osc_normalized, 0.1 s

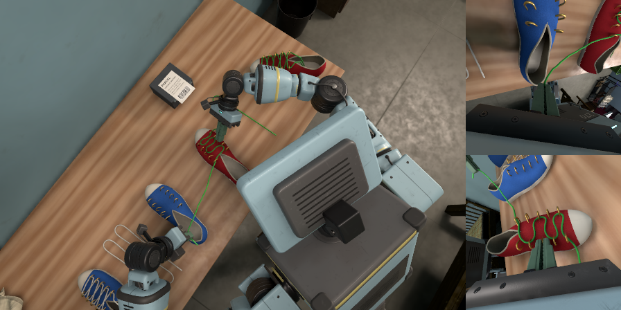R 553 33 73, -39 61 -69, 90 8 -43, 3. L 353 323 150, -14 -44 -89, 6 -90 44, 2. Base. Camera 321 182 1175, 14 -13 -98, -64 -77 1

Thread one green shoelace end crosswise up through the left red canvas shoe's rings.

[0.000, 0.000, 0.000, 0.000, 0.000, 0.000, 1.00, -0.002, 0.005, 0.000, 0.000, 0.000, 0.000, 0.99, 0.000, 0.000, 0.000]
